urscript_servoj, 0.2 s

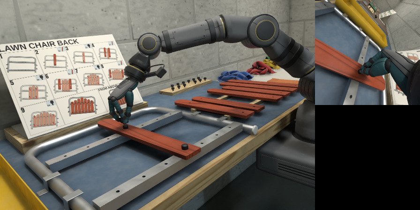R joints -46 40 7 58 14 49 -31, 401 495 67, 0 0 -100, 26 97 0, 0, tips 12 34 105, 19 40 105, 5 42 105. Torso joints 425. Base. Camera -169 863 289, 73 -63 -27, -67 -73 -10
servoj([-0.8053, 0.7023, 0.1199, 1.0111, 0.2439, 0.8478, -0.5450])
rq_move(255)
set_thumb([0.012, 0.034, 0.105])
set_index([0.019, 0.040, 0.105])
set_middle([0.005, 0.042, 0.105])
set_torso([0.425])
set_base([0.000, 0.000, 0.0000])

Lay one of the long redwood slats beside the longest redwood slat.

servoj([-0.7717, 0.6581, 0.1297, 1.0240, 0.2552, 0.8890, -0.5725])
rq_move(132)
set_thumb([0.013, 0.008, 0.105])
set_index([0.021, 0.067, 0.107])
set_middle([0.006, 0.071, 0.106])
